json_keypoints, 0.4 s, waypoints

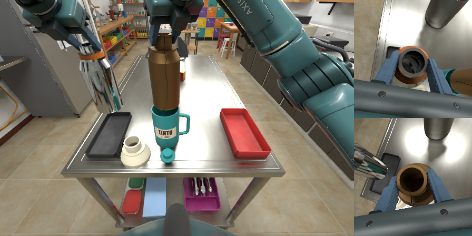R 543 38 1297, 57 32 -76, 48 -88 -1, 48. L 562 256 1276, 65 -6 -76, -9 -100 1, 48. Base. Head 0 40. Camera 114 1 1383, 76 0 -65, 0 -100 0
{"right": {"points": [474.9, -0.3, 1388.7, 526.6, 67.3, 1297.5, 558.9, 7.8, 1296.9]}, "left": {"points": [484.1, 263.8, 1367.5, 558.7, 222.3, 1276.7, 564.7, 289.7, 1276.0]}, "base": [0.0, 0.0, 0.000], "head": [0.000, 0.701]}

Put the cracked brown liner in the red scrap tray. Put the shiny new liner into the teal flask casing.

{"right": {"points": [502.5, -112.6, 1397.6, 566.5, -59.0, 1306.7, 585.5, -113.8, 1306.2]}, "left": {"points": [473.2, 175.0, 1399.8, 545.0, 131.8, 1309.5, 555.7, 187.0, 1309.0]}, "base": [-0.1, 0.1, 0.000], "head": [-0.001, 0.699]}
